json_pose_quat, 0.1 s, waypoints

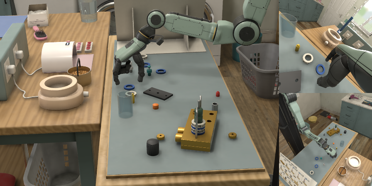R 611 -172 47, 0 1 -100, 100 -9 0, 47, tips 20 11 149, 19 101 150, 8 52 89, -13 49 79. Base. Camera 1059 1447 808, -26 -86 -44, -95 31 -3
{"arm": {"position": [0.611, -0.172, 0.047], "rotation": [0.003, -0.739, -0.674, -0.001], "gripper": 0.047, "thumb": [0.020, 0.011, 0.149], "index": [0.019, 0.101, 0.150], "middle": [0.008, 0.052, 0.089], "ring": [-0.013, 0.049, 0.079]}, "base": [0.000, 0.000, 0.000]}

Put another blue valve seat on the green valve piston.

{"arm": {"position": [0.611, -0.172, 0.043], "rotation": [0.002, -0.739, -0.674, -0.001], "thumb": [0.020, 0.011, 0.148], "index": [0.019, 0.099, 0.147], "middle": [0.008, 0.052, 0.090], "ring": [-0.013, 0.049, 0.078]}, "base": [0.001, 0.000, 0.000]}
